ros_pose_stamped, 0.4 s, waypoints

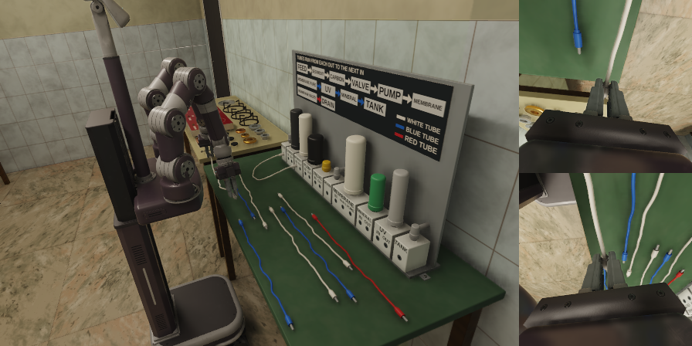R 261 -112 89, 4 -29 -96, 100 10 1, 13. L 265 338 90, 3 29 -96, -99 10 -1, 13. Base. Camera 18 -1239 759, 27 85 -46, 93 -35 -9
right_pose: {position: {x: 0.2607, y: -0.1123, z: 0.0891}, orientation: {x: 0.665, y: 0.732, z: -0.097, w: 0.112}}
right_gripper: {position: 0.0129}
left_pose: {position: {x: 0.2650, y: 0.3377, z: 0.0897}, orientation: {x: -0.663, y: 0.735, z: 0.096, w: 0.110}}
left_gripper: {position: 0.0128}
base: {forward: 0.0000, left: 0.0000, turn_left: 0.000}

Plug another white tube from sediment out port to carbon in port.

right_pose: {position: {x: 0.3204, y: -0.0829, z: 0.1378}, orientation: {x: 0.556, y: 0.818, z: -0.065, w: 0.136}}
right_gripper: {position: 0.0000}
left_pose: {position: {x: 0.3250, y: 0.2996, z: 0.1372}, orientation: {x: -0.550, y: 0.823, z: 0.064, w: 0.130}}
left_gripper: {position: 0.0000}
base: {forward: 0.0001, left: 0.0001, turn_left: 0.000}
